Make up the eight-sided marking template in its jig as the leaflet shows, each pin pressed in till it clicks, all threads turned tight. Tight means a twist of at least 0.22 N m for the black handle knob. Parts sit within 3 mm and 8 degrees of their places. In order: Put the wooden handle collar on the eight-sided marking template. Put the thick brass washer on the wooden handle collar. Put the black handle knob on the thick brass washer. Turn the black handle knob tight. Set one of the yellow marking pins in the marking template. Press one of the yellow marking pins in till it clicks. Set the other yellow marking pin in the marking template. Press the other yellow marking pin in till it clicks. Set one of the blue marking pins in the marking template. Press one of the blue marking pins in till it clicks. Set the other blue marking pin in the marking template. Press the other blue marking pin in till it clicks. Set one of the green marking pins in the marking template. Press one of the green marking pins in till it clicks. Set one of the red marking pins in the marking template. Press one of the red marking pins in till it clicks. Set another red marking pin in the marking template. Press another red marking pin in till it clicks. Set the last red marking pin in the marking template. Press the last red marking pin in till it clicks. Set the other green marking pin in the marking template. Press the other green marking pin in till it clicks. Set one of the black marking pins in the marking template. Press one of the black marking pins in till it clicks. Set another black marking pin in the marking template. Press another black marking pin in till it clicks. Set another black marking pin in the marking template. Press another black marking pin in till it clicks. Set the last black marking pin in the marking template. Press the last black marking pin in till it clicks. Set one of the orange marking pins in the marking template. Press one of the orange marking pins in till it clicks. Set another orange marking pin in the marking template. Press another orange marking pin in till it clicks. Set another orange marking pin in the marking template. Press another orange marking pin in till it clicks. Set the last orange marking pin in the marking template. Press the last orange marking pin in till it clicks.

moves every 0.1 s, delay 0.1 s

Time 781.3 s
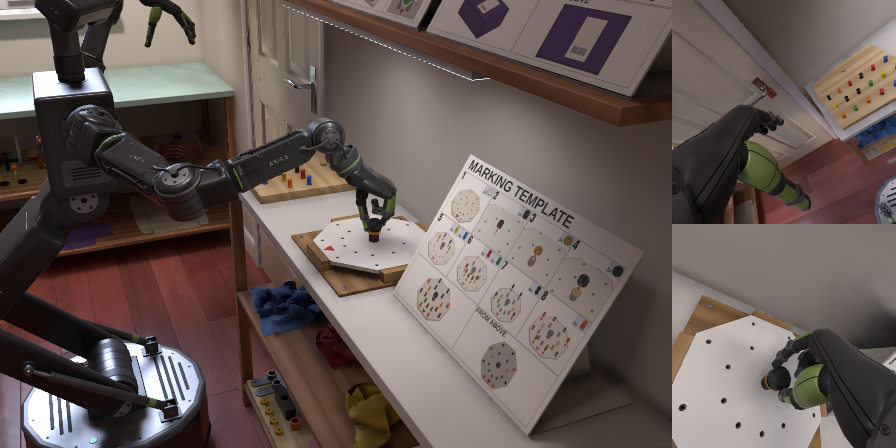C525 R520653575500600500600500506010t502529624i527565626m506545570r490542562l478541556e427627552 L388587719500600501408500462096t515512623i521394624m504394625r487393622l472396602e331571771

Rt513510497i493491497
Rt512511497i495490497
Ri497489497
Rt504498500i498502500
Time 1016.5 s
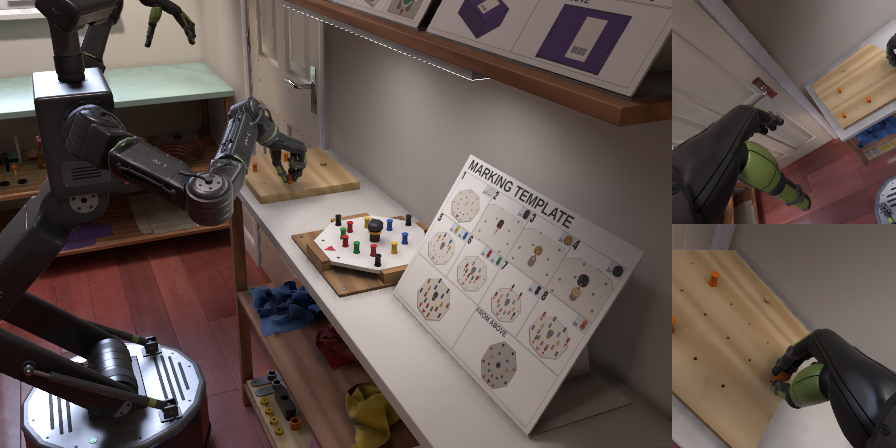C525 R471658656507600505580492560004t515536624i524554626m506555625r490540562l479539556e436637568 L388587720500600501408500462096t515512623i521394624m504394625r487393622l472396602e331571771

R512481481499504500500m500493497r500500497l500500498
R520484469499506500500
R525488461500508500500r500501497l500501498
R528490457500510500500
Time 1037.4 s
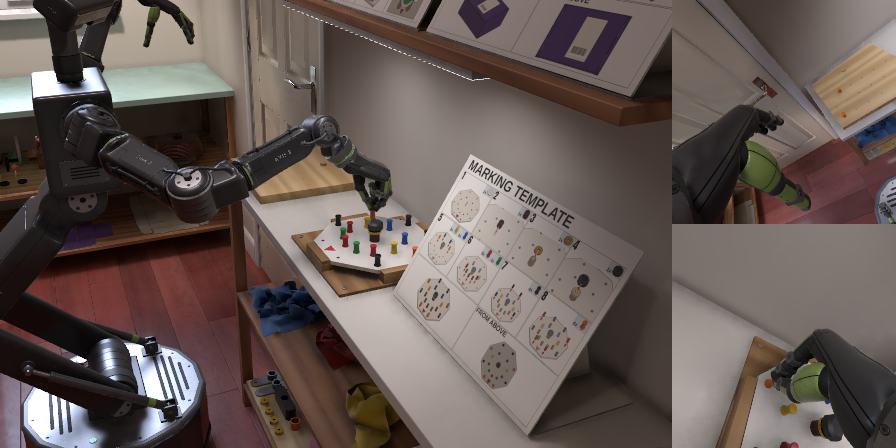C525 R521655602509600502597491521000t515542624i524549625m507551625r490541561l479540555e432631558 L387587720500600501408500462096t515512623i521394624m504394625r487393622l472396602e331571771

R490482517500498500500t501488500i501516501m500513500
R482487530500495500500i500515500r500500502l500499503
R477491539500494500500t500495500i500509499
R474495545500492500500r500500502
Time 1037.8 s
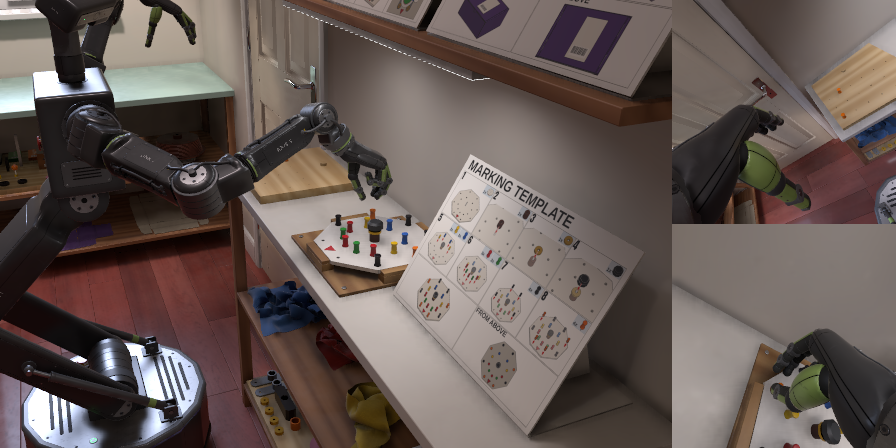C525 R518650610508600502597492525018t515530624i524562626m507564625r490541563l478539558e433629560 L388587719500600501408500462096t515512623i521394624m504394625r487393622l472396602e331571771

R474498547500491500500
R474500546500491500500r500500502
R473501546500490500500r500499501
R473501547500489500500e508503515
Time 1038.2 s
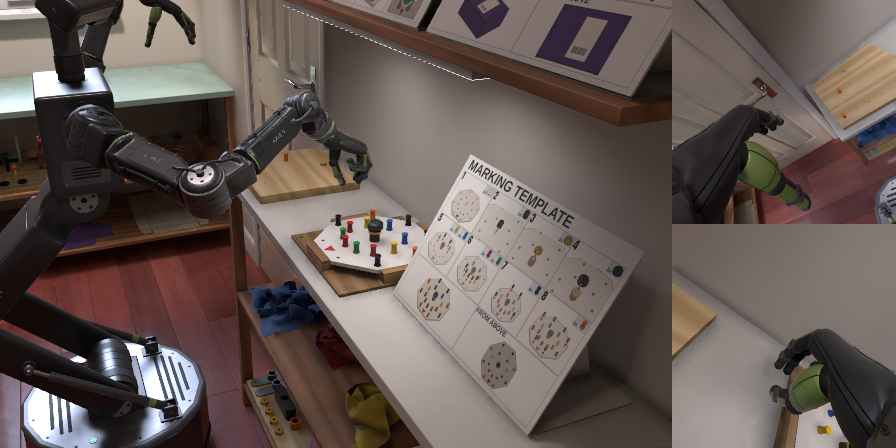C525 R507649629508600503593492536022t515528624i524565625m507565625r490541565l478539560e436631564 L388587720500600501408500462096t515512623i521394624m504394625r487393622l472396602e331571771

R474500547501488500500e509501517
R474499546501488500500
R473500546500488500500
R473501546500488500500
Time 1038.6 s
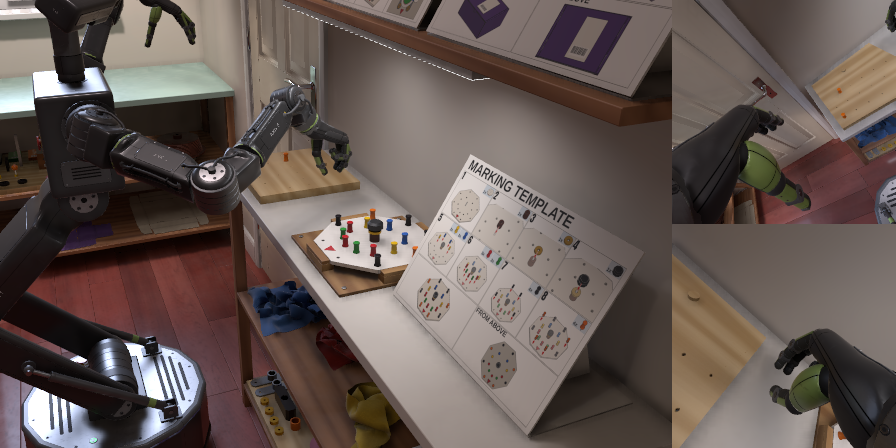C525 R496650649507600505585492552022t515528624i524565625m507565625r491540566l478539560e440632572 L388587720500600501408500462096t515512623i521394624m504394625r487393622l472396602e331571771

R474501546500488500500
R474500546500489500500
R474500546501489500500
R474500546501489500500
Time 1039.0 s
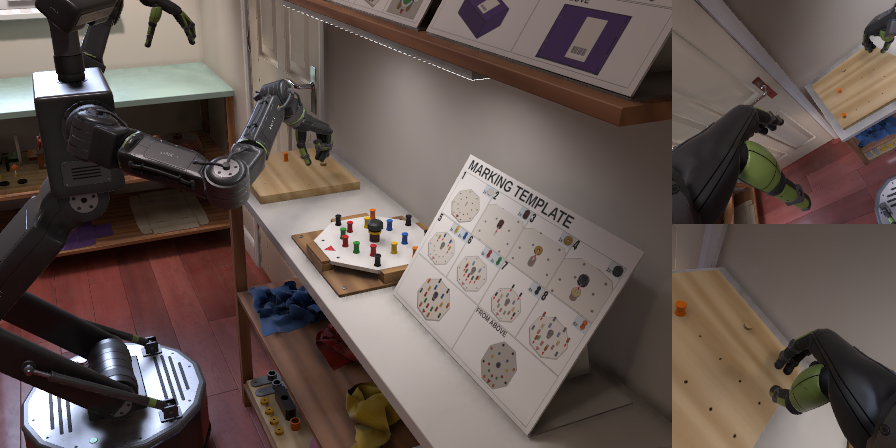C525 R485651670506600505575492566022t515528624i524565625m507565625r491540566l478539560e444634584 L388587720500600501408500462096t515512623i521394624m504394625r487393622l472396602e331571771

R474501546500490500500e506500532
R474502546500491500500
R474502544500492500500
R476504541501493500500
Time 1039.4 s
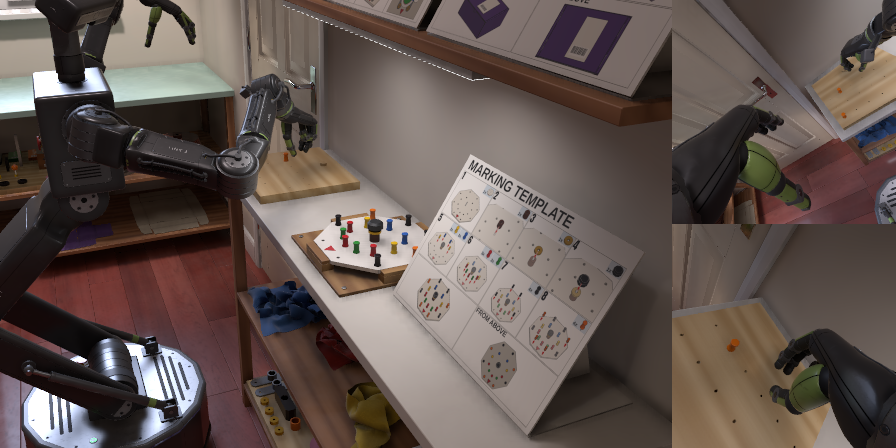C525 R474652690505600506564492576022t515528624i524565625m507565625r491540566l478539560e446635599 L388587720500600501408500462096t515512623i521394624m504394625r487393622l472396602e331571771

R480506535501495500500
R485509523500497500500
R492509512
R497506504
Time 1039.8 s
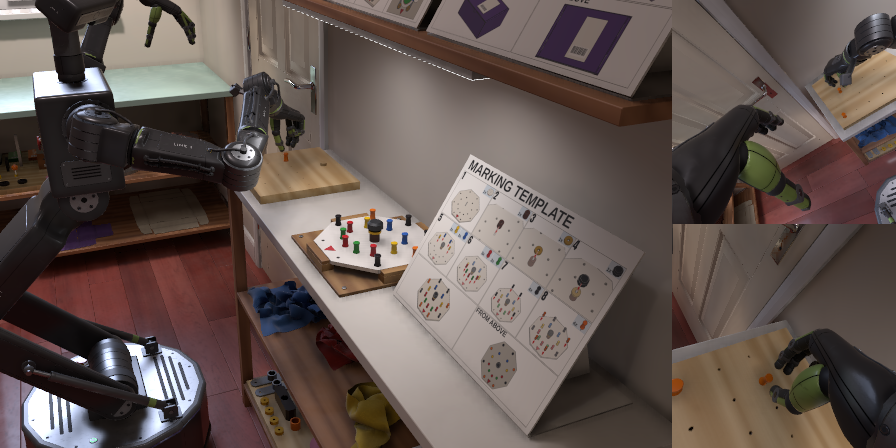C525 R466655705505600506558492581022t515528624i524565625m507565625r491540566l478539560e446636611 L388587720500600501408500462096t515512623i521394624m504394625r487393622l472396602e331571771

R499502500501500500500
hold
hold
hold
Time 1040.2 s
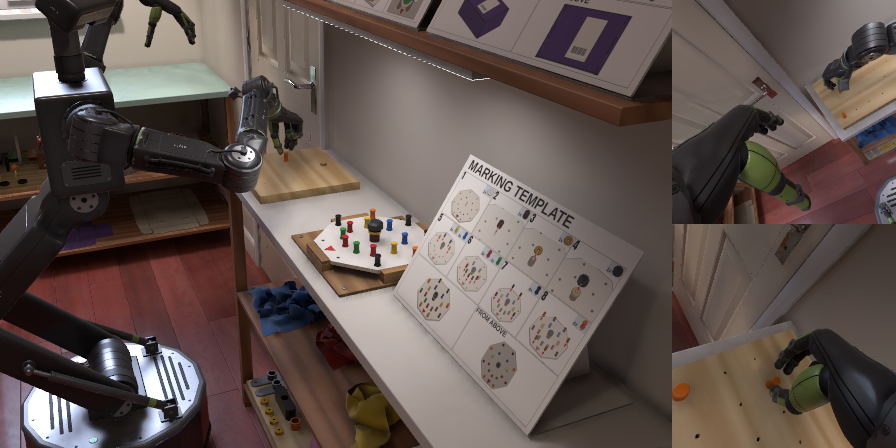C525 R465657706504600507558492581022t515528624i524565625m507565625r491540566l478539560e446637612 L388587720500600501408500462096t515512623i521394624m504394625r487393622l472396602e331571771

hold
R500499498
R500499497
hold
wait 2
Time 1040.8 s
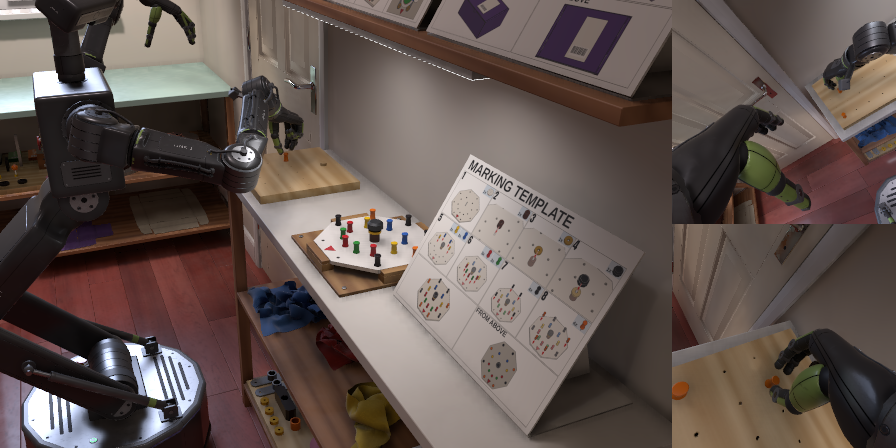C525 R465657706505600507558492581022t515528624i524565625m507565625r491540566l478539560e446637612 L388587720500600501408500462096t515512623i521394624m504394625r487393622l472396602e331571771

R500505499t500504500i500497500m500496500
R501512498
R500513498t500504500m500496500
R499509498t500504500i500497500m500496500
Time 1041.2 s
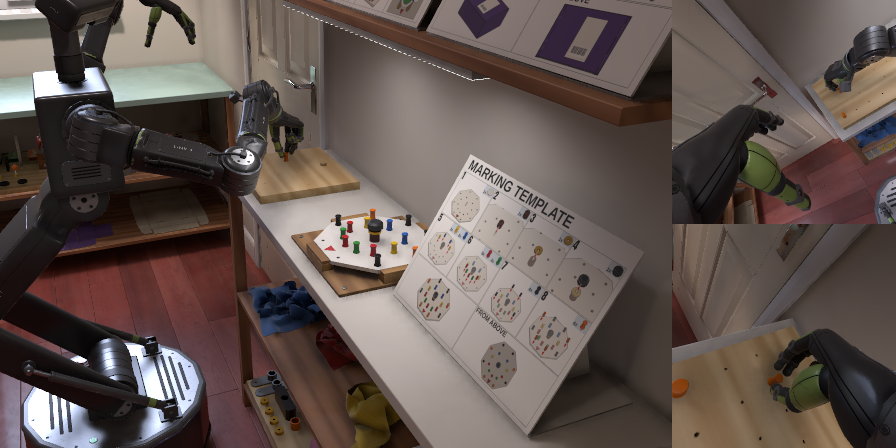C525 R465660706504600507558492581016t515531624i524563625m507562625r491540566l478539560e445639611 L388587720500600501408500462096t515512623i521394624m504394625r487393622l472396602e331571771

R499504499t500504500i500497500m500496500
Ri500497500m500496500
Rt500504500i500497500m500496500
Rt500504500i500497500m500495500
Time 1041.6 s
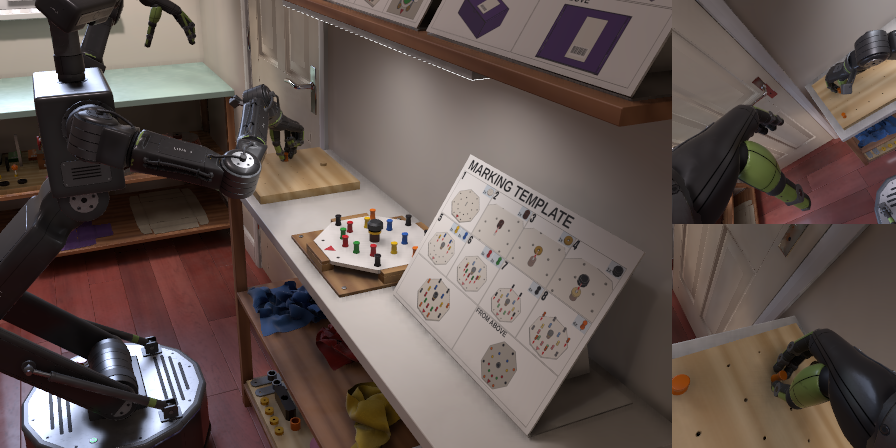C525 R465662706505600507558492581008t515535624i524559625m507558625r491540566l478539560e445640610 L388587720500600501408500462096t515512623i521394624m504394625r487393622l472396602e331571771

Rt500499500i500496500m499500500
Rt500501499i499501500m500499499
R500497499t500507497i499499499m500497498l501501499
R500488499t501513496i499497499m500494498r500500497l501501497
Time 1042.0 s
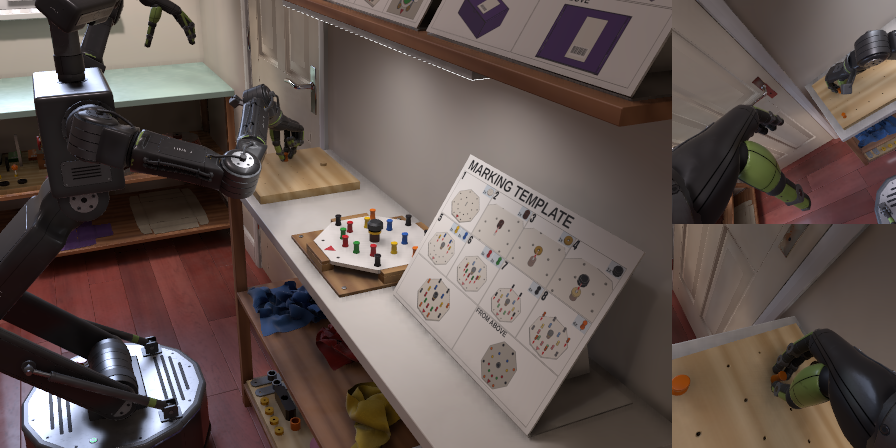C525 R465662706505600507558492581007t515535624i524558625m506556625r491540566l478539560e445640610 L388587720500600501408500462096t515512623i521394624m504394625r487393622l472396602e331571771

R500479498t501511497i499496499m499495498
R500476495t501509498
R501478488500501500500t500508498i499495498r500500497l500500498e504486493
R505483473500504500500l500500498
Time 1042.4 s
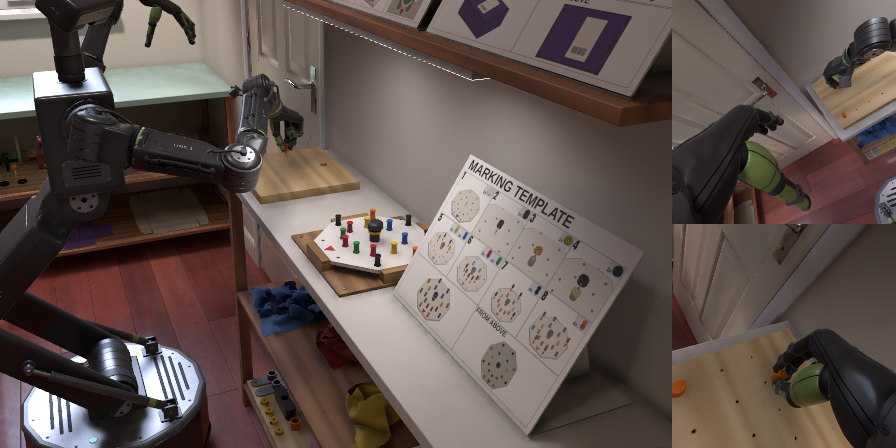C525 R466654705505600507558492581004t515538624i523559625m506555625r491540563l479540557e446637611 L388587720500600501408500462096t515512623i521394624m504394625r487393622l472396602e331571771

R508488459500506500500r500500497l500500498
R510493450500508500500r499500497l500501498
R511496446500509500500
R511497444500511501500t501510496r500501497l500501498
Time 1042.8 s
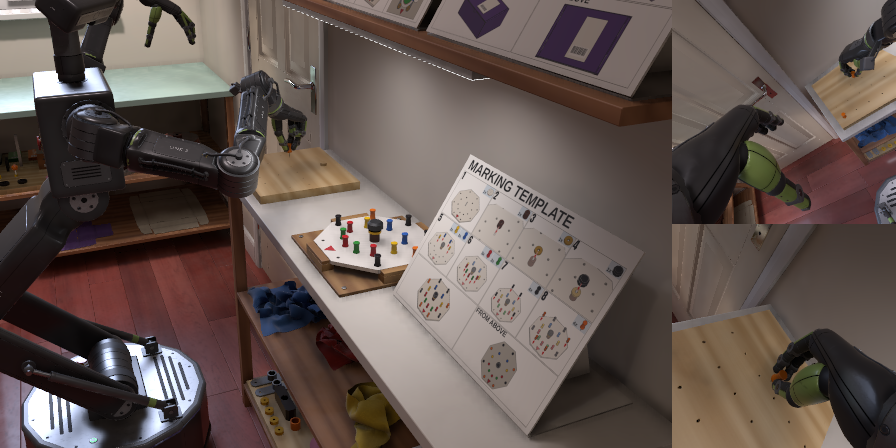C525 R469650687506600506566491575004t515537624i524558625m506555625r490540559l479540554e446635598 L388587720500600501408500462096t515512623i521394624m504394625r487393622l472396602e331571771

R511498444500512501500t500508497r500501498l500501498
R511499445500512500500t500509497
R511499445499512500500t500508498r500501499l500501498e485494457
R511499445499513500500e483491459
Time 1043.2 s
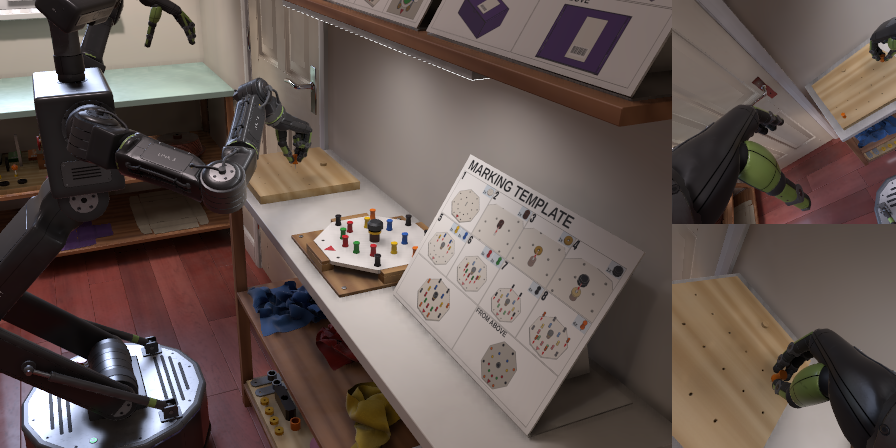C525 R474650663506600506578491562004t515538624i524558625m506555625r490541557l478541552e442635578 L388587720500600501408500462096t515512623i521394624m504394625r487393622l472396602e331571771

R511498445500514500500r500501499
R511498446500514500500r499501499
R511498446499514500500
R511499446499514501500
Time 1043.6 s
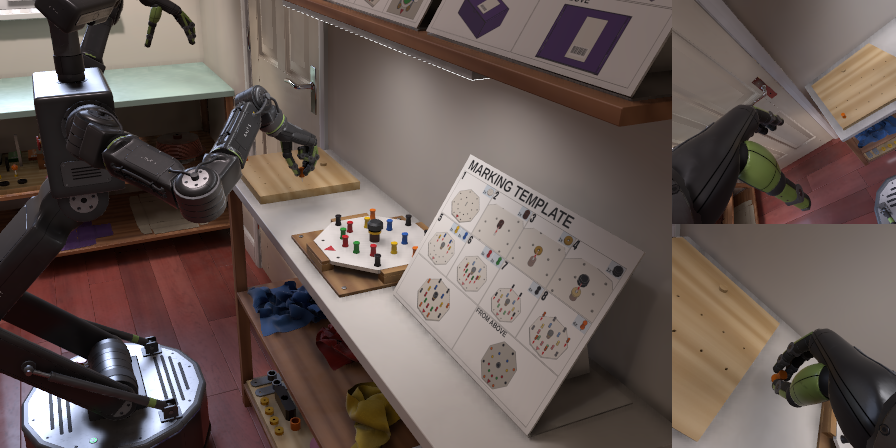C525 R479649639507600504589491545004t515538624i524558625m506555625r490542556l478542551e433632560 L388587720500600501408500462096t515512623i521394624m504394625r487393622l472396602e331571771

R511499445500514501500
R511498445500513500500
R511498446499513500500
R511499446499512500500
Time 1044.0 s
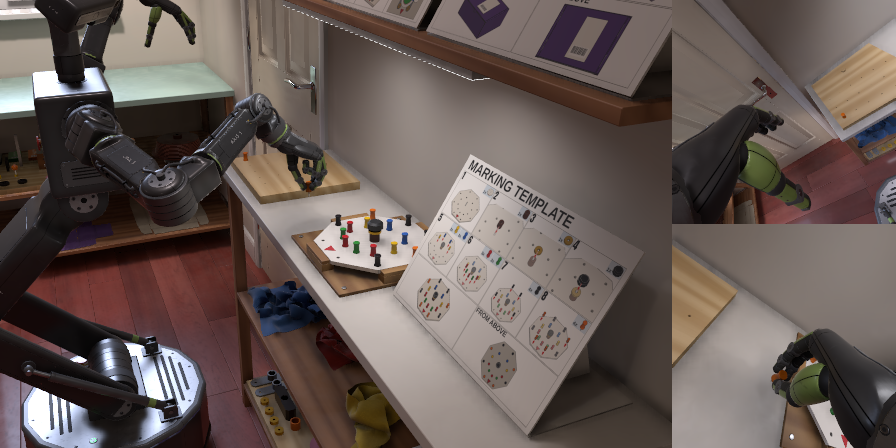C525 R484649615508600503596492526004t515538624i524558625m506555625r490542556l478542551e422627546 L388587719500600501408500462096t515512623i521394624m504394625r487393622l472396602e331571771

R511499446500511500500
R511499446500511500500
R511500447500510500500
R510503451499508500500
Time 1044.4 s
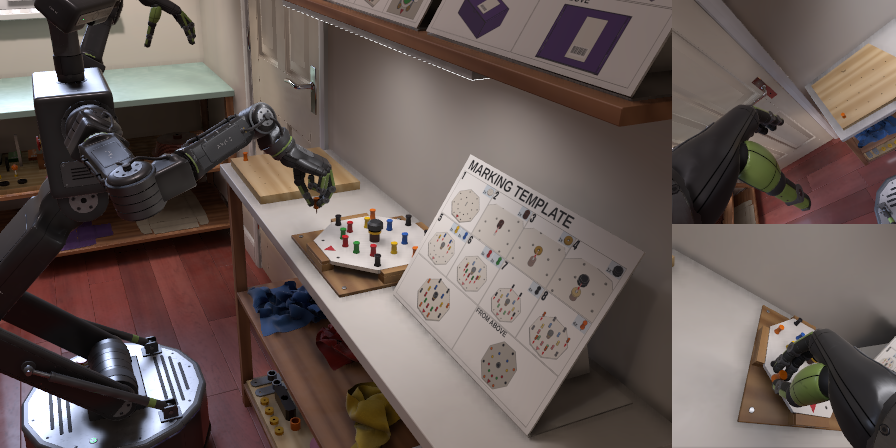C525 R489649592508600502599492510004t515538624i524558625m506555625r490542556l478542551e410620537 L388587719500600501408500462096t515512623i521394624m504394625r487393622l472396602e331571771

R508505458499506500500
R505508472t500510496i499494498m500495498r500501500
R503510485500502500500t500508497i499495498m500496498
R501507495
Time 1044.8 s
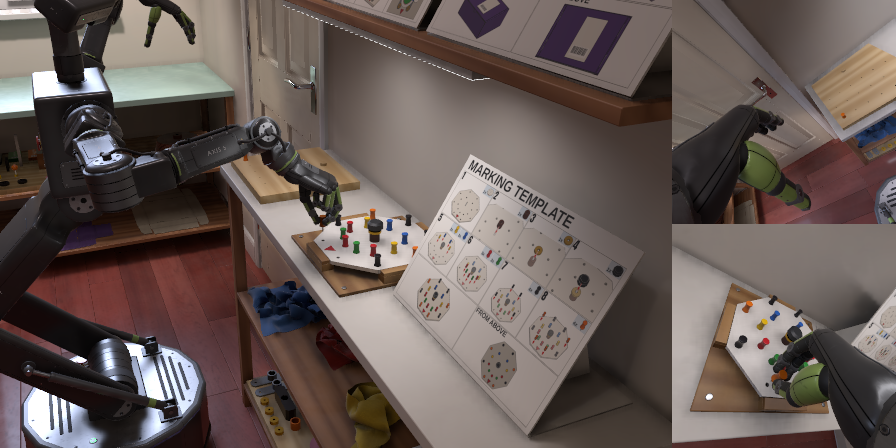C525 R492652576508600501600492503004t515538624i524558625m506555625r490542556l478542551e402614533 L388587719500600501408500462096t515512623i521394624m504394625r487393622l472396602e331571771

hold
Ri499496499m500497499
hold
hold
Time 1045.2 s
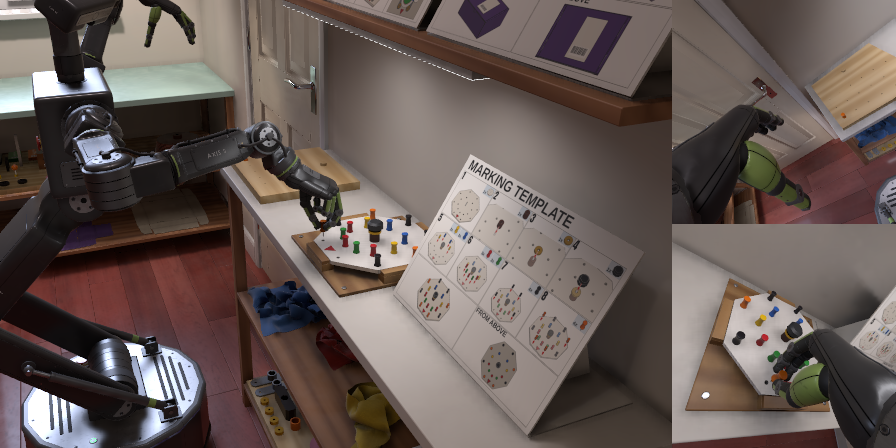C525 R493653575507600501600492502004t515537624i524558625m506555625r490543556l478542551e401614533 L388587719500600501408500462096t515512623i521394624m504394625r487393622l472396602e331571771

hold
R499499503
hold
R500499503
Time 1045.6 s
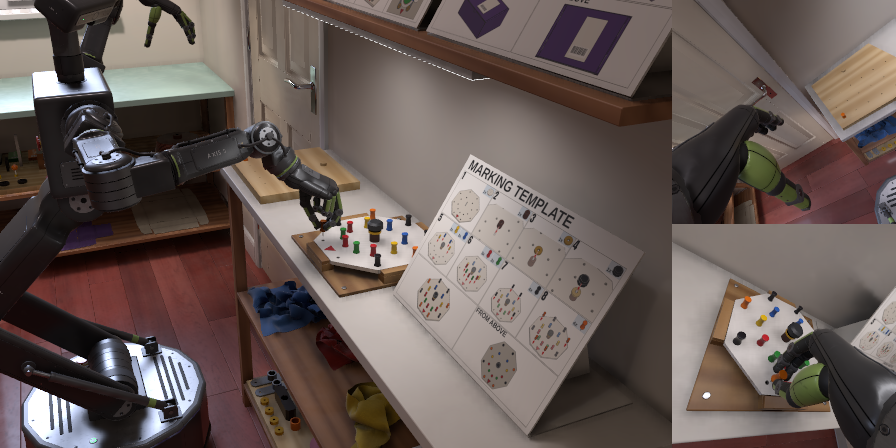C525 R493653575508600501600492502004t515538624i524558625m506555625r490543556l478542551e401614533 L388587719500600501408500462096t515512623i521394624m504394625r487393622l472396602e331571771

hold
hold
hold
R499501500t500509497i499494498m500495498
R499504499t500511496m500494497
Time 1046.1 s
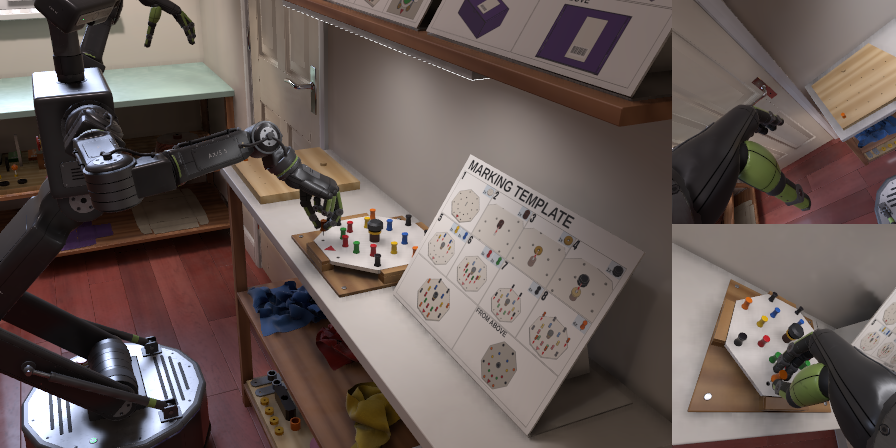C525 R493653576508600501600492502004t515538624i524558625m506555625r490543556l478542551e402614533 L388587719500600501408500462096t515512623i521394624m504394625r487393622l472396602e331571771

R499506499t500512496i499493497
R499507500
R499508501
R499508501
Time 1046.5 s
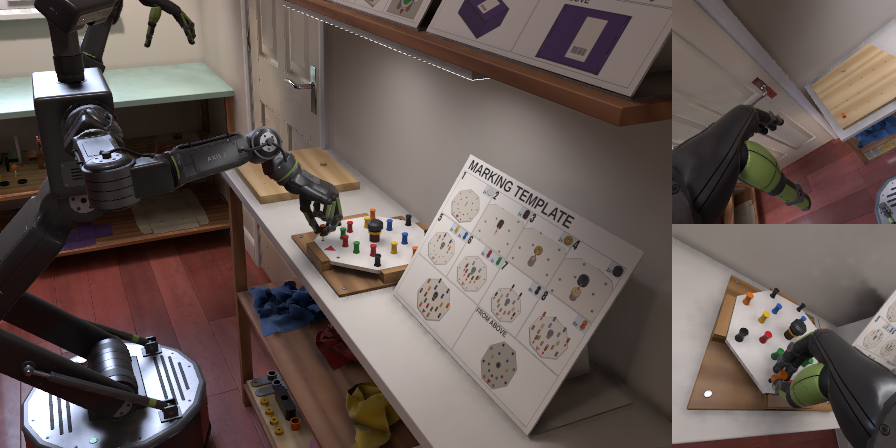C525 R493656575508600501600492502003t515538624i524558624m506555625r490543556l478542551e401614532 L388587719500600501408500462096t515512623i521394624m504394625r487393622l472396602e331571771

R498509501t501513496
R498510501t501515495i498493498m500494497
R499509501t502517494i498492498m500493497
Ri498491497
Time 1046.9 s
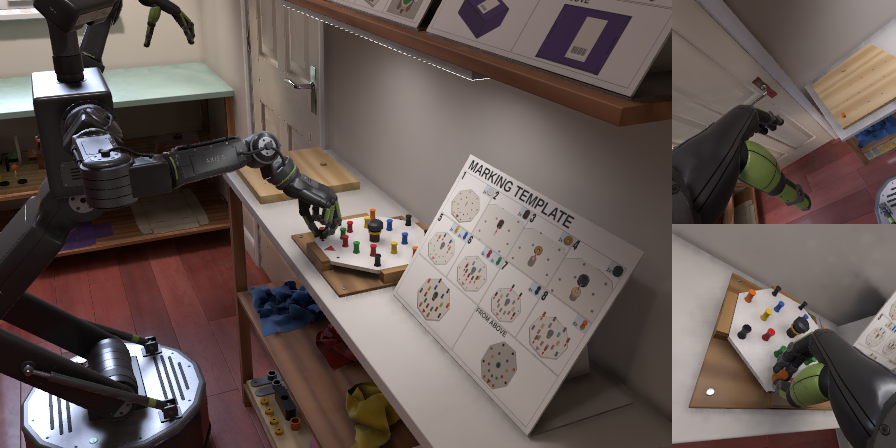C525 R492658575509600501600491502003t515538624i524558624m506554624r490543556l478542551e401613532 L387587720500600501408500462096t515512623i521394624m504394625r487393622l472396602e331571771

hold
hold
R500503501t501508497i499495498m500496498
R500499501t500501500i500501500m499500500
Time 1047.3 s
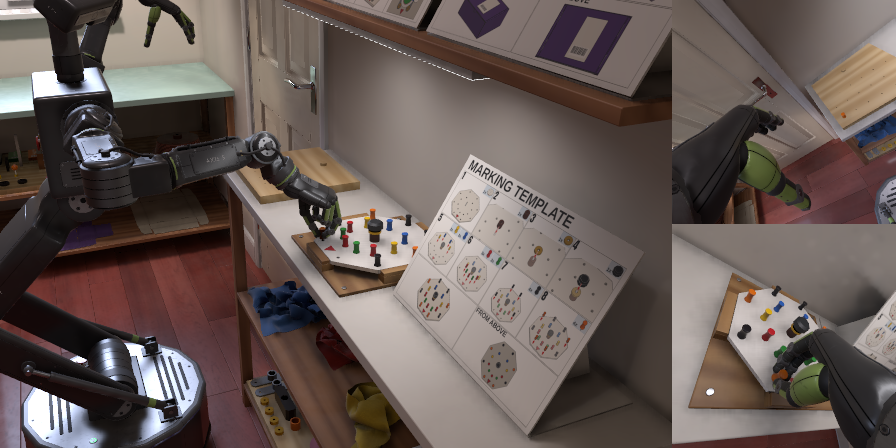C525 R492658575509600501600491502002t515539624i524558625m506554624r490543556l478542551e400613532 L387587719500600501408500462096t515512623i521394624m504394625r487393622l472396602e331571771

R500498501t500498500i500502500m500502500
R501495501t500496500i500504500m500504500
R502486501
R503478501
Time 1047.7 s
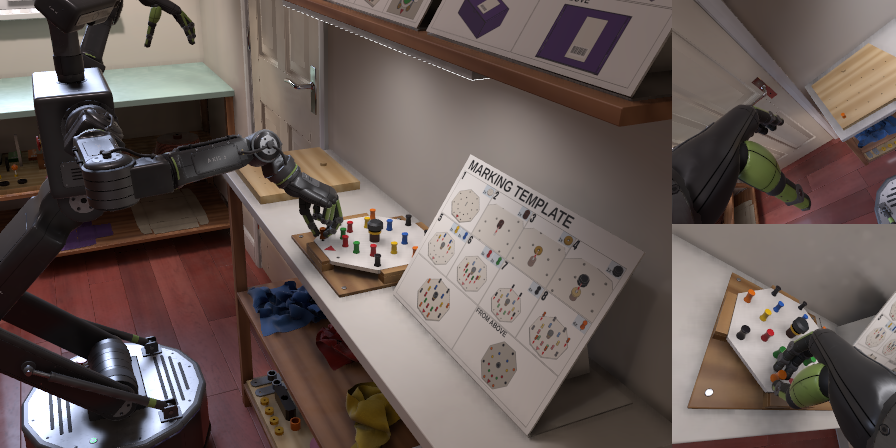C525 R493657575507600501600493502009t515535624i524561625m506557624r490543556l478542551e401614532 L388587719500600501408500462096t515512623i521394624m504394625r487393622l472396602e331571771

R502483501i500499500
Rt500499500m500503500r500499502l500499502
Rt500498500i499500500r501497504l500499503
R500499501i499501501m500503501r500498506l501498506
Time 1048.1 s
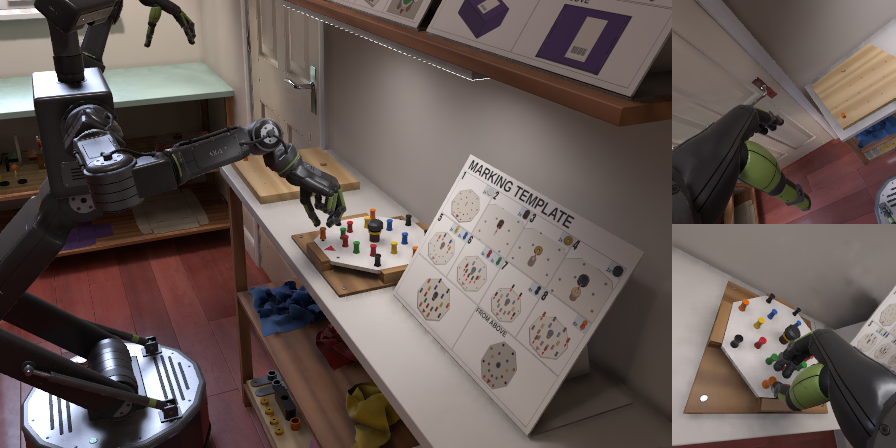C525 R493652575508600501600492502012t515534624i524561625m506560624r490542557l478541551e402615533 L388587719500600501408500462096t515512623i521394624m504394625r487393622l472396602e331571771

Rt500503501i500497501m500497501r500499508l501498508
R500500502
R501501502t500504500i500494500m500495500
Rt500506500i500494500m500494500
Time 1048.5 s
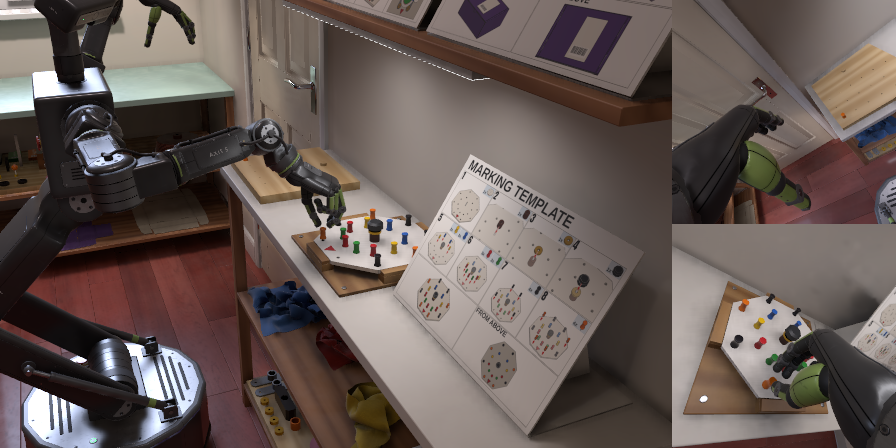C525 R494652575508600501600492502008t515535625i524559626m506558626r490540565l479539560e402615533 L388587719500600501408500462096t515512623i521394624m504394625r487393622l472396602e331571771

Rt500506500i500494500m500495500
R499501501i500494500m500494500
R499504501t500502499i499497499m500498499
R499508501t501505498i499496498m500497498r500500498l500500498
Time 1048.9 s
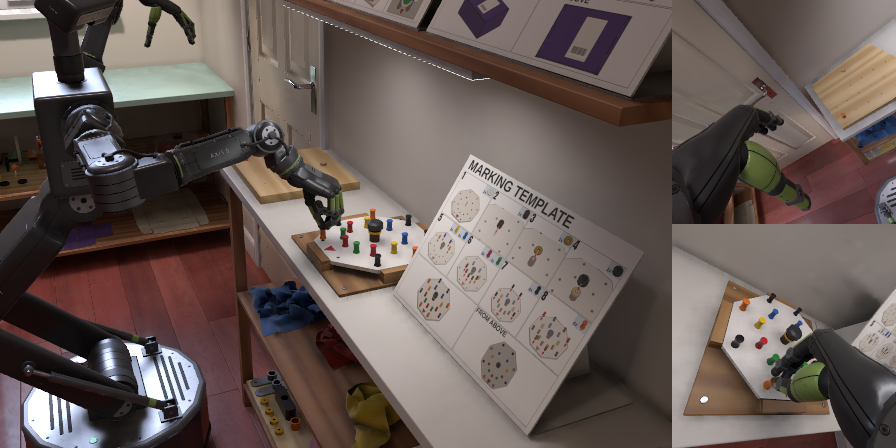C525 R494653575508600501600492502000t515541625i524552626m506552626r490540566l479539560e403615533 L388587719500600501408500462096t515512623i521394624m504394625r487393622l472396602e331571771

R499512500i499497499m500497499r500500497
R499517499t500504499l501500497
R500521499r500500497l501500497
R500520498r500501498l501501498
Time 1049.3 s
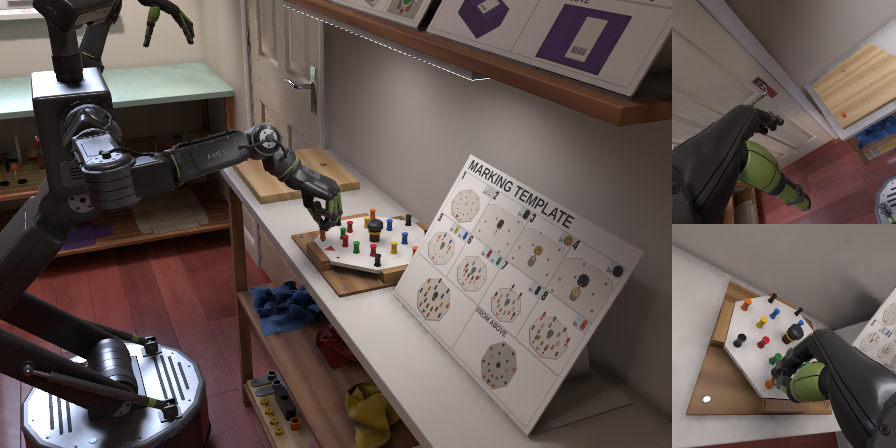C525 R493654576509600501600491502000t516546623i524553626m507552626r490540563l479539557e402614533 L387587720500600501408500462096t515512623i521394624m504394625r487393622l472396602e331571771

Ri499495498r500501498l500501498
R500516499
R501516499499500502500
R501514499i499496498m499497498
R501504499t499495501i499500500m499501499r500500501l500500501
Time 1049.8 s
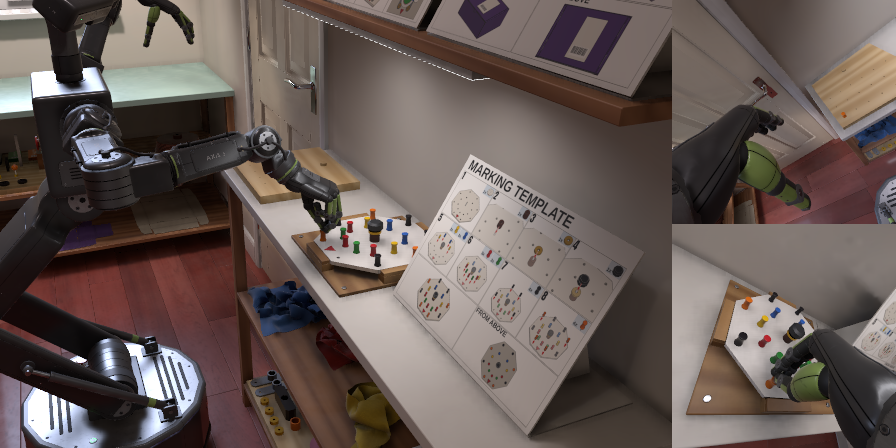C525 R493655576510600501599490502000t516546622i525553626m507552626r490541561l479540555e402614533 L387587720500600501408500462096t515512623i521394624m504394625r487393622l472396602e331571771

R501493501t499487502i500507500m500508500r500499503l500500502
R498486508499499501500t499482502i501512500m500513500r500498504
R492483518499497500500i500512500l500500502
R486486532500494499500i499507499r500500502l500500502
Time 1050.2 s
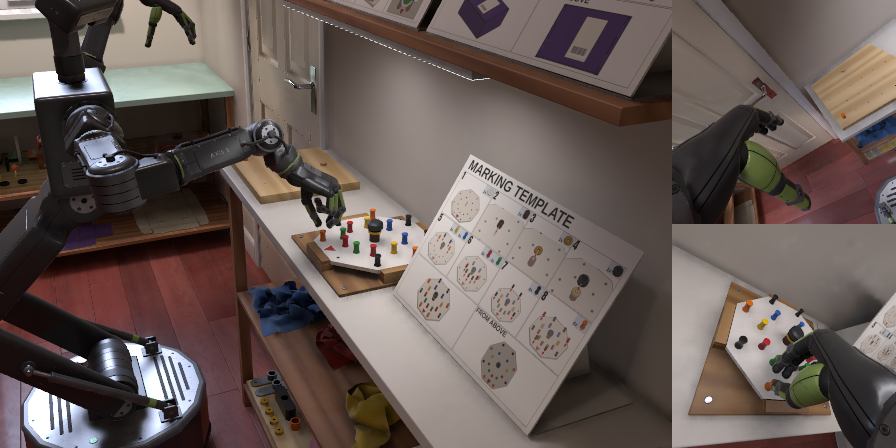C525 R493652578507600501600493503013t515533624i525561626m506562626r490540564l478540557e403615533 L388587719499600501408500462096t515512623i521394624m504394625r487393622l472396602e331571771

R481491542500493499500
R479495548500491500500r500501501
R479498550500490500500l500499501
R479500550500489500500e519510510
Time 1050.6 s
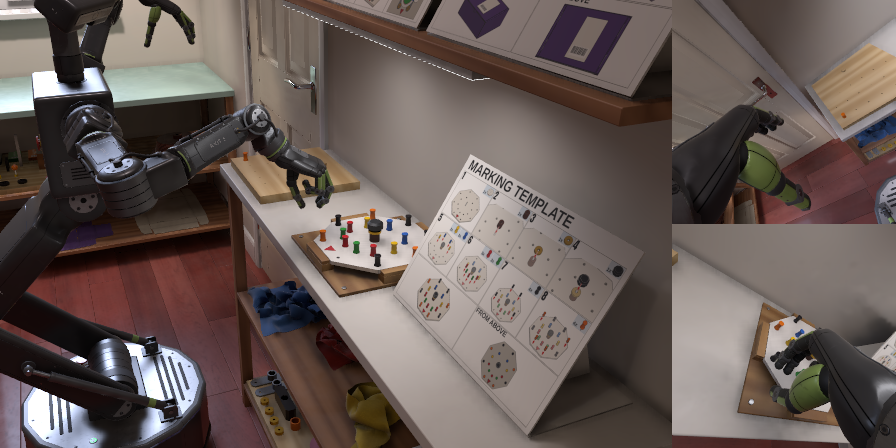C525 R485649596508600501599492515022t515528624i524565625m506566626r490540566l478540559e407618535 L387587719500600501408500462096t515512623i521394624m504394625r487393622l472396602e331571771

R478500550501488500500
R478499550500487500500l501500500
R478500550500486501500
R478500550500486501500
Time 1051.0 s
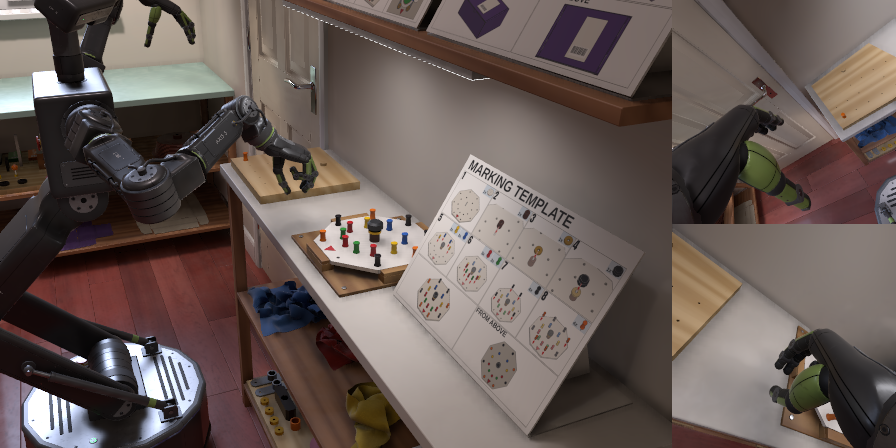C525 R476649617508600502594492532022t515528625i524565625m506566626r490540566l479539559e415623541 L388587719500600501408500462096t515512623i521394624m504394625r487393622l472396602e331571771

R478500550501486500500
R478500550501486500500
R478500549500485500500
R478500549500485500500
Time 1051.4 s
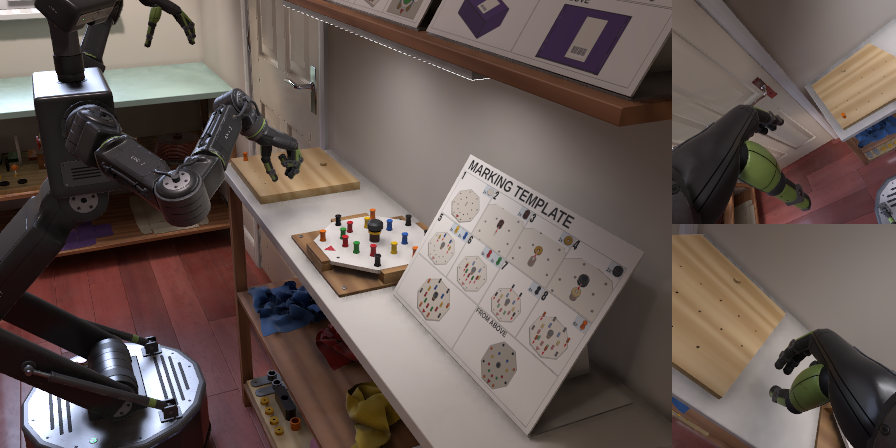C525 R467650639507600504585492551022t515528625i524565625m506566626r490540566l479539559e427630552 L388587720500600501408500462096t515512623i521394624m504394625r487393622l472396602e331571771

R478501549500486500500
R478500549500486500500e523506539
R478500549500486500500
R478500549501486500500
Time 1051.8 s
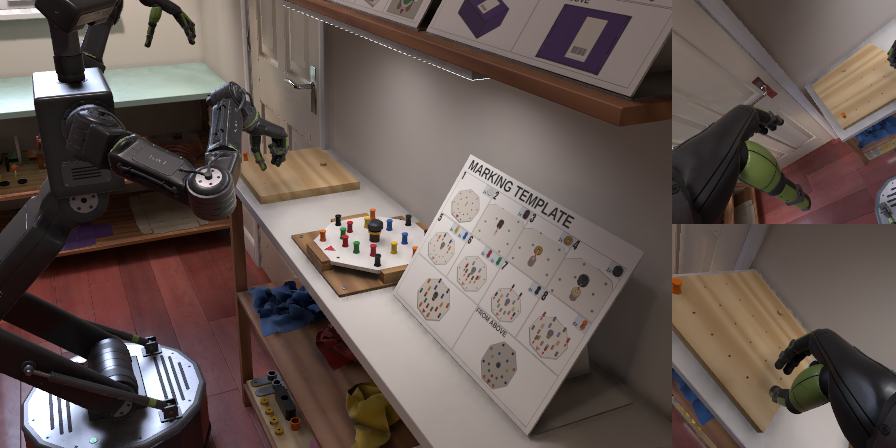C525 R457650660506600505572492569022t515528625i524565625m506566626r490540566l479539559e437634568 L388587720500600501408500462096t515512623i521394624m504394625r487393622l472396602e331571771

R478501549501487500500
R477500549501488500500
R478500549500489500500
R478501549500489500500
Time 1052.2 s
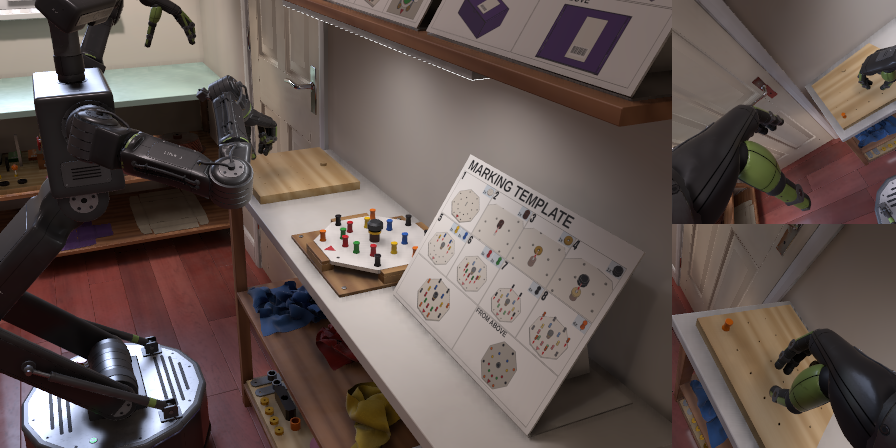C525 R448651681504600506558492581022t515528625i524565625m506566626r490540566l479539559e444636588 L388587720500600501408500462096t515512623i521394624m504394625r487393622l472396602e331571771

R478502548501490499500
R480503543501492499500
R482506537501494500500
R488508525501496500500
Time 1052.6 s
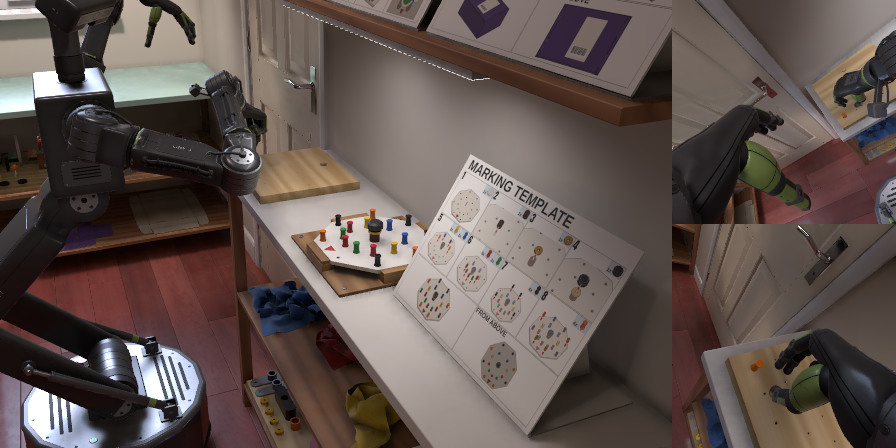C525 R440652702504600507546492588022t515528625i524565625m506566626r490540566l479539559e446637608 L388587720500600501408500462096t515512623i521394624m504394625r487393622l472396602e331571771

R493510513e498503510
R497506504
hold
hold
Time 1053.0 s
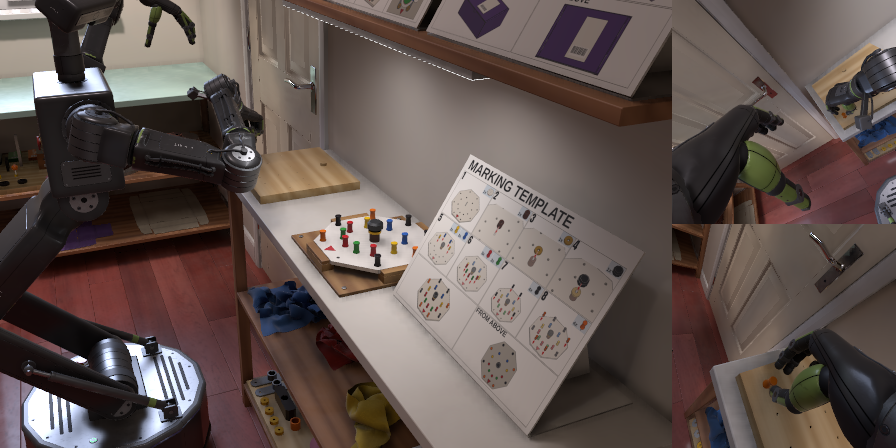C525 R437656707504600507544492589022t515528625i524565625m506566626r490540566l479539559e445638614 L388587720500600501408500462096t515512623i521394624m504394625r487393622l472396602e331571771

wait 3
R499500498
R499500496
hold
hold
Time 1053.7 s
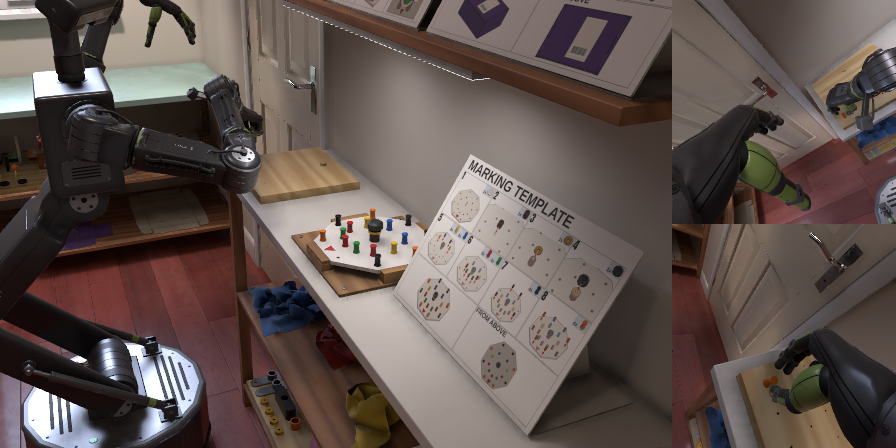C525 R437656707504600508544492589022t515528625i524565625m506566626r490540566l479539559e445639614 L388587720500600501408500462096t515512623i521394624m504394625r487393622l472396602e331571771

hold
R499506500t500506500i500496501m500494500
R499513501
R499514500i500495500m500494499
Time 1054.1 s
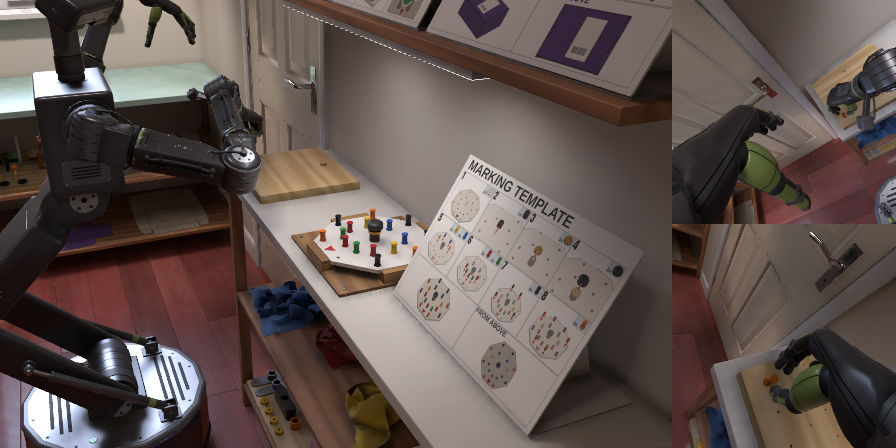C525 R437657707504600508544492589021t515529625i524565625m506565626r490540566l479539559e445639613 L388587720500600501408500462096t515512623i521394624m504394625r487393622l472396602e331571771

R499509499t500505500i500493500m500494500
R499504499t500505500i500493500m500494500
Rt500505500i500494500m500495500
Rt500503499i500497499m500498499
